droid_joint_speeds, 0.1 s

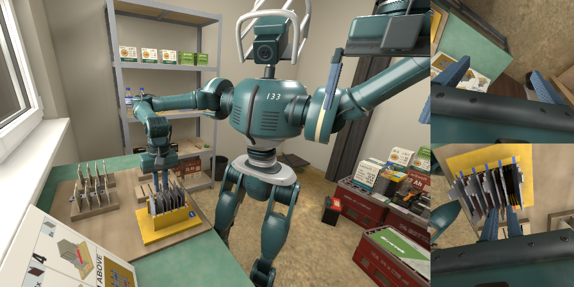R joints 80 47 -87 113 -98 89 0, 412 -174 973, 0 0 -100, 92 -39 0, 15. L joints -12 134 37 96 136 -101 30, 372 309 1306, 0 0 -100, 0 100 0, 110. Torso joints 453. Base. Camera 755 288 1350, -76 -54 -36, -59 80 5

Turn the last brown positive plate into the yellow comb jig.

[0.23, 0.06, 0.19, 0.08, 0.30, 0.27, 0.10, 0.86, 0.00, 0.00, 0.00, 0.00, 0.00, 0.00, 0.00, 0.00, 0.000, 0.000, 0.000, 0.00]
